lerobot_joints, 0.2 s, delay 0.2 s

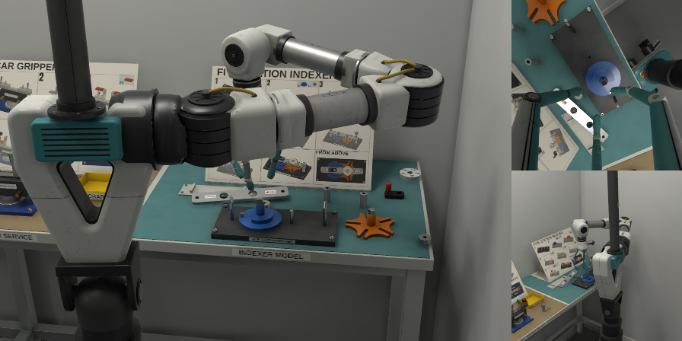R joints 98 77 -85 131 -86 98 125, 342 -282 110, 1 -5 -100, -32 94 -5, 61, tips 0 -37 199, 32 18 199, -32 19 199. Torso joints 316. Base. Camera -999 -286 766, 90 0 -43, -1 -100 -2
{"j1.pos": 97.7, "j2.pos": 76.6, "j3.pos": -85.0, "j4.pos": 130.6, "j5.pos": -85.8, "j6.pos": 98.2, "j7.pos": 125.2, "grip.pos": 35, "thumb_x.pos": 0.0, "thumb_y.pos": -37.3, "thumb_z.pos": 199.3, "index_x.pos": 32.0, "index_y.pos": 18.3, "index_z.pos": 199.3, "middle_x.pos": -32.2, "middle_y.pos": 18.7, "middle_z.pos": 199.3, "t1.pos": 315.8, "forward.pos": 0.0, "left.pos": 0.0, "turn_left.pos": 0.0}

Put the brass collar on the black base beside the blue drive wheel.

{"j1.pos": 94.8, "j2.pos": 68.8, "j3.pos": -89.0, "j4.pos": 128.5, "j5.pos": -99.1, "j6.pos": 89.9, "j7.pos": 71.6, "grip.pos": 35, "thumb_x.pos": 0.0, "thumb_y.pos": -37.0, "thumb_z.pos": 199.3, "index_x.pos": 32.1, "index_y.pos": 18.4, "index_z.pos": 199.2, "middle_x.pos": -32.8, "middle_y.pos": 18.5, "middle_z.pos": 199.3, "t1.pos": 315.2, "forward.pos": -0.1, "left.pos": 0.0, "turn_left.pos": 0.0}
